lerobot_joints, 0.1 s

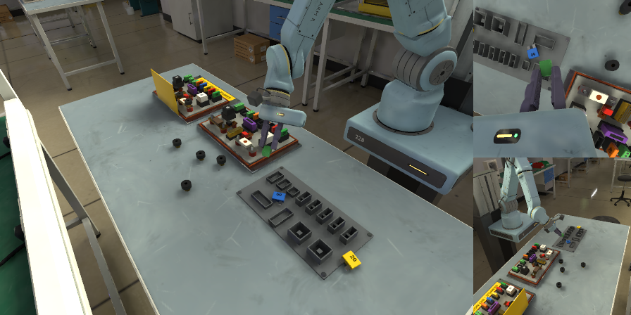R joints 18 28 -6 128 85 39 29, 525 -92 117, 56 31 -77, 50 -87 1, 17. Torso joints 491. Base. Camera 871 320 533, -41 -64 -65, -81 58 -6
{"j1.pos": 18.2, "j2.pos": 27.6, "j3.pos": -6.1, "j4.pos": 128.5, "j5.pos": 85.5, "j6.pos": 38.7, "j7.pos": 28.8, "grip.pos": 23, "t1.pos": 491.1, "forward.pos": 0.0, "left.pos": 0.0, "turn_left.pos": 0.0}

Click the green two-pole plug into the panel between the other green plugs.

{"j1.pos": 21.9, "j2.pos": 28.6, "j3.pos": -4.7, "j4.pos": 124.1, "j5.pos": 64.8, "j6.pos": 42.0, "j7.pos": 35.8, "grip.pos": 0, "t1.pos": 491.3, "forward.pos": 0.0, "left.pos": 0.2, "turn_left.pos": 0.0}
